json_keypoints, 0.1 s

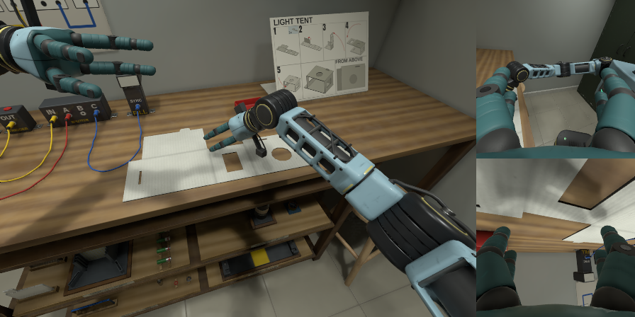R 624 157 42, 42 58 -70, -79 62 3, 112, tips 19 -66 131, 19 66 131, -19 66 131, -19 -66 131. L 390 240 319, 6 -100 -7, -98 -7 20, 112, tips 19 66 131, 19 -66 131, -19 -66 131, -19 66 131. Base. Head 13 43. Camera 133 20 427, 71 16 -69, 22 -98 0
{"right": {"points": [573.1, 87.6, 125.9, 675.3, 116.1, 39.4, 571.8, 197.3, 44.0], "thumb": [18.6, -66.0, 131.1], "index": [18.6, 65.9, 131.1], "middle": [-18.6, 65.8, 131.2], "ring": [-18.6, -65.8, 131.2]}, "left": {"points": [383.8, 359.6, 327.0, 326.0, 235.6, 331.6, 454.9, 244.6, 305.8], "thumb": [18.6, 66.1, 131.0], "index": [18.6, -66.2, 131.0], "middle": [-18.6, -66.2, 131.0], "ring": [-18.6, 66.1, 131.0]}, "base": [0.0, 0.0, 0.000], "head": [0.220, 0.758]}

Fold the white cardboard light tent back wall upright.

{"right": {"points": [569.6, 86.1, 151.3, 663.7, 96.8, 52.5, 562.9, 181.5, 53.3], "thumb": [18.6, -65.8, 131.2], "index": [18.6, 65.7, 131.2], "middle": [-18.6, 65.7, 131.2], "ring": [-18.6, -65.7, 131.2]}, "left": {"points": [384.4, 360.0, 326.6, 326.6, 236.0, 331.4, 455.4, 245.0, 305.4]}, "base": [0.2, 0.0, 0.000]}
